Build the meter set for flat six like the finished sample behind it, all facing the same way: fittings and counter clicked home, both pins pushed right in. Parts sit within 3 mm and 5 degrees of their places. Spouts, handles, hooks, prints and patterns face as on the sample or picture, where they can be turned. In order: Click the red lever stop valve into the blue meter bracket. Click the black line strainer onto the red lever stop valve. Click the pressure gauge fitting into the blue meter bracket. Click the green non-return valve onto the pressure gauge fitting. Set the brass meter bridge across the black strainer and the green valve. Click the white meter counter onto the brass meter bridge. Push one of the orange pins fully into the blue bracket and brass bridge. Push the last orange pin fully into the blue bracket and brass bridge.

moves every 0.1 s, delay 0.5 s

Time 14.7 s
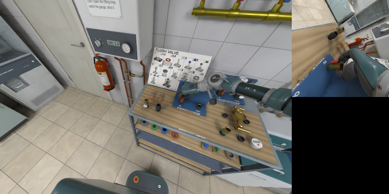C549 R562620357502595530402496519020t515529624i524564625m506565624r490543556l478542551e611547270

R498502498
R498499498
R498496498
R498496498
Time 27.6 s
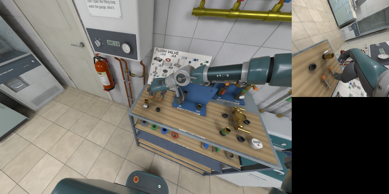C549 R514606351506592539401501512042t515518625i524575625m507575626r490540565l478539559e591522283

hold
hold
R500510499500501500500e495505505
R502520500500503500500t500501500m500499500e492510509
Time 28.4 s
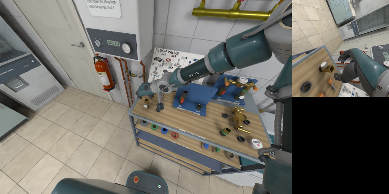C549 R500612350507592540401500516044t515517625i524576625m507576626r490540566l478539559e563508292

R499507500t500504499i500497499m500498499e502509504
R498503499t501517495i499492498m499492497r500500498l501500498
Rt503529489i498488496m499487494r500500497
Rt504535486i498483495m499482493l501500497
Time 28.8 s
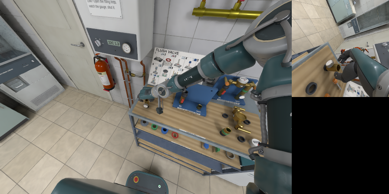C549 R501622351508592539402500520038t515521624i524574625m506574625r490540566l478539559e561513295

Rt503529488i498486495m500484493r500500497
Rt502522492i498490497m500486495r500500497l501500498
R499493499t503528489i498487496m500484494l500500498
R499482499t502523492i498490497m500487495r500500497l500500498
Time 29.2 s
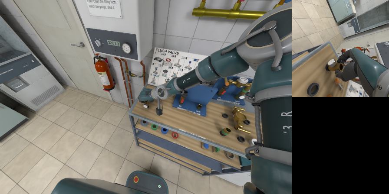C549 R501625351508592539402500520023t515529623i524566625m506568625r490540565l479539559e561516297

R508472497t502525491i498489497m499486495l500500498
R525470491500501500500t503527489i498488496m499484494r500500497l500501498
R541476486499502501500t503530488i498486495m499483493r500501497l500501498
R549484484499502501500i498485495l500501498
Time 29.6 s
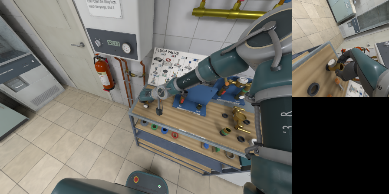C549 R501625351508592539402500520021t515530623i523564624m506567625r490540562l479540556e561516297

R552491484499502500500i498486495l500501498
R552494485498502500500t502529488r499501499
R552495487498502500500
R553496489499502500500e552523462
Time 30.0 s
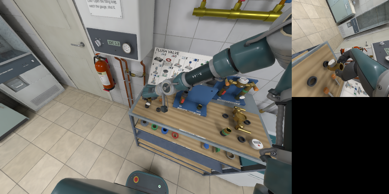C549 R508615349508592539402500520021t516530623i523565625m505567625r490540559l479540553e568511292

R553496493499502500500t502528488m500484493r500502499e548527461
R553496496498502500500e545535460
R553495499498502500500e540541461
R554496501498502500500e535545462
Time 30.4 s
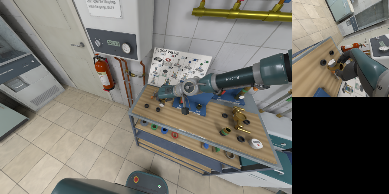C549 R529612343508593537403499523021t516530624i523564625m505567625r490541557l478541551e588511279

R554496504499502500500e526544469
R554497505499502500500e518537475
R552498506499502500500t501528489e511527483
R549500505499502500500
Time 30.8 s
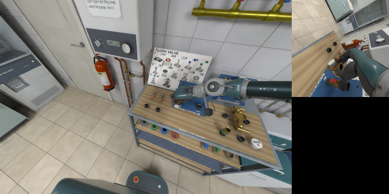C549 R548610341508593535403498525021t516530623i523564625m506567625r490543556l478541551e608521263

R539503504499502499500
R526507503
R512508501
R504504500500500500500
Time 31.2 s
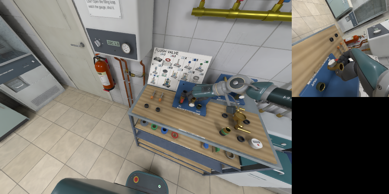C549 R571609342508594534404498527021t516530623i523564625m506567625r490543556l478541551e619538250

hold
hold
Rt502527490i498487496m500484494
hold
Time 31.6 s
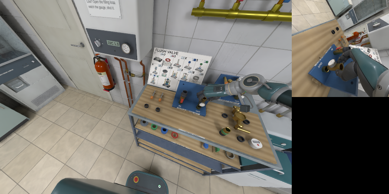C549 R588612344509594532404499530021t515530624i523564624m506567625r490543556l478541551e620544247

hold
R497498499
Rt501526490i499489496m500486494
hold
Rt501525490
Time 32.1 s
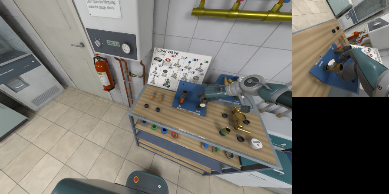C549 R589612344509594532404499530021t515530624i523564624m506567625r490543556l478541551e620544247

Ri498490496
hold
R499500500501503500500
R499501500501506500500t504526490
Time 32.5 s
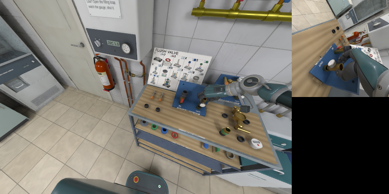C549 R588612344509594532404499530021t514529624i523564625m506567625r490543556l478541551e620544247

R500502500502507501500t504527489i498489496m499485493
R499502499502506501500
R499504499501504500500
R499504499t504531487i498487495m499483493
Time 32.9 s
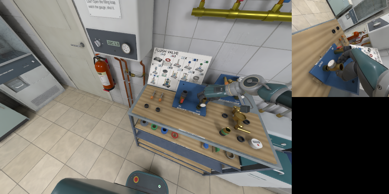C549 R589612344509594532404499530021t513529624i524563624m507567625r490543556l478541551e620544247

R498505500t505533486i497486495m499482493
R498506499t505533485m499482492
R498506499i497485495
R499506499
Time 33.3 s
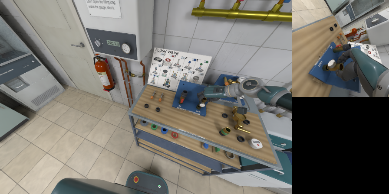C549 R589614345510594533407497537021t514530624i524563624m507567625r490543556l478541551e621545246

R499506499
R499505498
R499502498
hold
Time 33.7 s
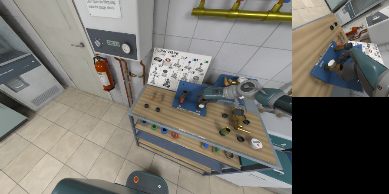C549 R589616345511594533408497539020t514530624i523564624m506567625r490543556l478541551e621545246

R499502499
hold
hold
R499504498500497500500
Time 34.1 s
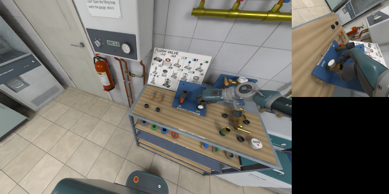C549 R589619345511594533408497539020t515530623i523564624m506567625r490543556l478541551e621546247

R500506498500495500500
R500508498
R500509498
hold
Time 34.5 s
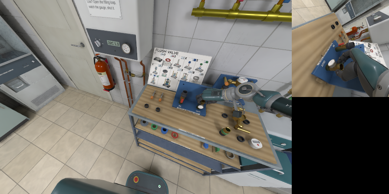C549 R589619345511594534408497539020t514530623i523564624m506567625r490543556l478541551e621546247

hold
R500511498
R500513497
R500514497t505534485m499483493
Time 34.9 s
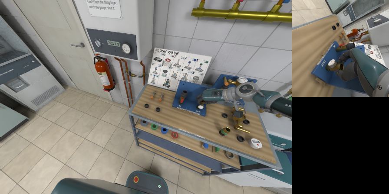C549 R590619345509593535406496535020t514530623i523564624m506567625r490543556l478541551e621548248

R501515497498501500500
R501515497
hold
hold
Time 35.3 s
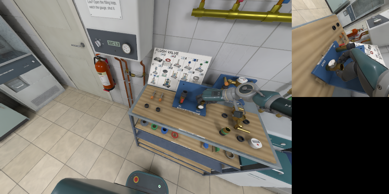C549 R590619346509593535406496535020t514530623i523563624m506567624r490543556l478541551e621548248

hold
R501516498498501499500
R501518498498502499500
R501519498498502499500
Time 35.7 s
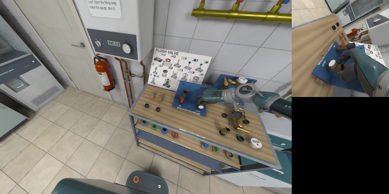C549 R590620346509593536407496536020t512530623i523563624m505567624r490543556l478541551e622548248

R501520498
R502519498497501499500
hold
hold
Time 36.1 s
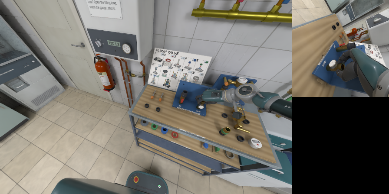C549 R590620346510593536407496537019t512530623i523562624m505567624r490543556l478541551e622548248

R501511499
R499505499
R499500499
R498497499
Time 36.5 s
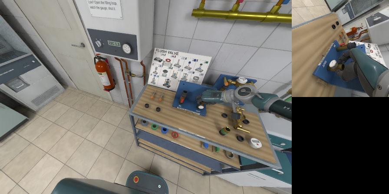C549 R590621346511593536408496539019t512530623i522562623m505567624r490543556l478541551e622548248

R498496499
hold
hold
hold
